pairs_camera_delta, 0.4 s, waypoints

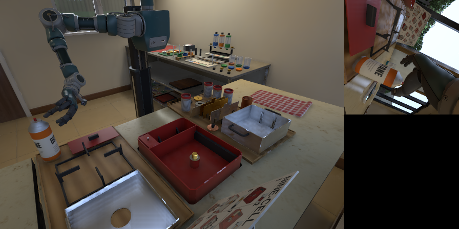R -465 15 709, -50 67 -55, 85 26 -46, 83, tips 15 -2 124, 24 96 126, 6 95 125, -10 40 66, -21 39 60. Base. Camera 1277, -2 -86 -50

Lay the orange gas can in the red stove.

position x=-26 y=+38 z=-30 grip=-3 thumb thumb_x=+0 thumb_y=+1 thumb_z=+0 index index_x=+0 index_y=-2 index_z=+0 middle middle_x=+0 middle_y=-1 middle_z=+0 ring ring_x=+0 ring_y=+0 ring_z=+0 little little_x=+1 little_y=+0 little_z=+0 | base forward=+0 left=+0 turn_left=+0.0
